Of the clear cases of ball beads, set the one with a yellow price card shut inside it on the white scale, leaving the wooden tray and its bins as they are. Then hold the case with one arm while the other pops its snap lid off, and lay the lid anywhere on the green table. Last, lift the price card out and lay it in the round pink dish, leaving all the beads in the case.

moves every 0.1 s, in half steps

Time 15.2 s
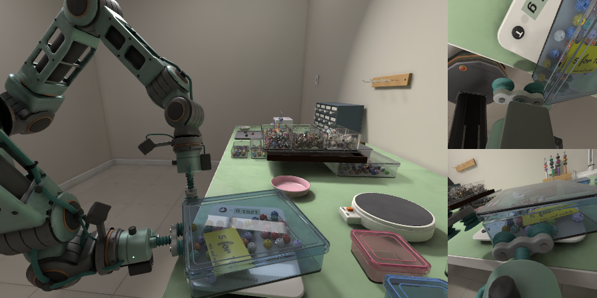C515 R481566326598500521521500402000e426488287 L482560350507594467520466408000e424456389

L496496526
L498466518
L504442499502500500500
L522448462514500503500
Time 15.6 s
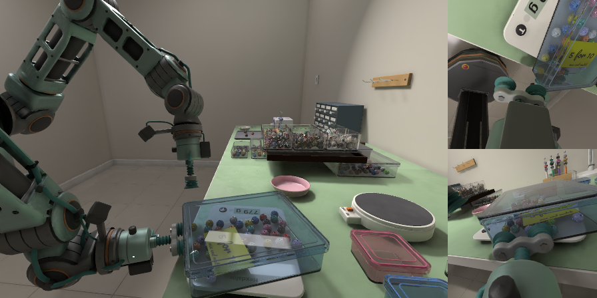C515 R481566326598500522522500402000e426488287 L482553353508594467520466408000e421452391

L540470432525500506500
L549490411533500508500
R500502498 L552498406533500506500
L549502411532500506500
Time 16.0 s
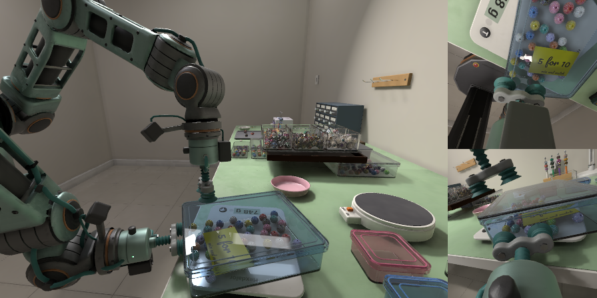C515 R481566326598500522522500402000e426488288 L491549336502599488522488403000e424461372

L542502424528500505500
L528508447520500503500
L516516469510500500500
L508522485
